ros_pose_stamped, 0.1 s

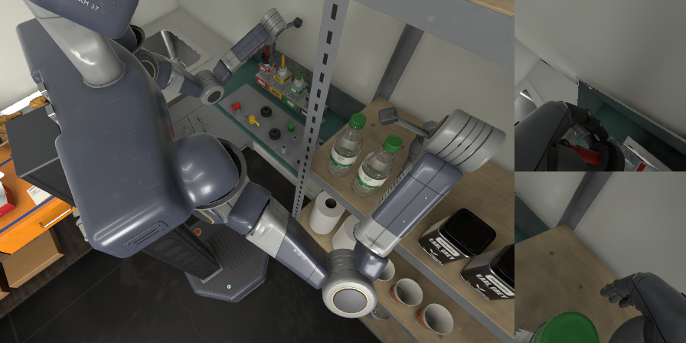R 494 -357 1229, 0 0 -100, 94 34 0, 96, tips 15 -12 123, 21 106 124, 4 106 125, -13 107 122, -28 104 102. L 585 336 1041, 0 -1 -100, -26 -97 1, 48, tips 15 -16 124, 24 -78 126, 6 -78 126, -10 -40 65, -22 -39 59. Base. Camera 59 -432 1744, 23 43 -87, 82 -57 -7
right_pose: {position: {x: 0.4942, y: -0.3566, z: 1.2294}, orientation: {x: -0.576, y: -0.818, z: 0.002, w: 0.002}}
right_gripper: {position: 0.0960}
right_thumb: {thumb_x: 0.0149, thumb_y: -0.0120, thumb_z: 0.1231}
right_index: {index_x: 0.0211, index_y: 0.1056, index_z: 0.1242}
right_middle: {middle_x: 0.0039, middle_y: 0.1063, middle_z: 0.1253}
right_ring: {ring_x: -0.0126, ring_y: 0.1067, ring_z: 0.1216}
right_little: {little_x: -0.0281, little_y: 0.1044, little_z: 0.1022}
left_pose: {position: {x: 0.5847, y: 0.3361, z: 1.0410}, orientation: {x: 0.991, y: -0.130, z: 0.000, w: 0.004}}
left_gripper: {position: 0.0476}
left_thumb: {thumb_x: 0.0153, thumb_y: -0.0155, thumb_z: 0.1243}
left_index: {index_x: 0.0241, index_y: -0.0782, index_z: 0.1257}
left_middle: {middle_x: 0.0059, middle_y: -0.0780, middle_z: 0.1256}
left_ring: {ring_x: -0.0102, ring_y: -0.0402, ring_z: 0.0651}
left_little: {little_x: -0.0216, little_y: -0.0395, little_z: 0.0589}
base: {forward: 0.0000, left: 0.0000, turn_left: 0.000}

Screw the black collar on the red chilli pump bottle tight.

right_pose: {position: {x: 0.4930, y: -0.3561, z: 1.2301}, orientation: {x: -0.577, y: -0.817, z: 0.002, w: 0.001}}
left_pose: {position: {x: 0.5839, y: 0.3364, z: 1.0409}, orientation: {x: 0.992, y: -0.127, z: 0.000, w: 0.004}}
left_thumb: {thumb_x: 0.0154, thumb_y: -0.0154, thumb_z: 0.1243}
left_index: {index_x: 0.0241, index_y: -0.0778, index_z: 0.1257}
left_middle: {middle_x: 0.0058, middle_y: -0.0773, middle_z: 0.1255}
left_ring: {ring_x: -0.0102, ring_y: -0.0402, ring_z: 0.0662}
left_little: {little_x: -0.0216, little_y: -0.0395, little_z: 0.0586}
base: {forward: 0.0001, left: 0.0000, turn_left: 0.000}
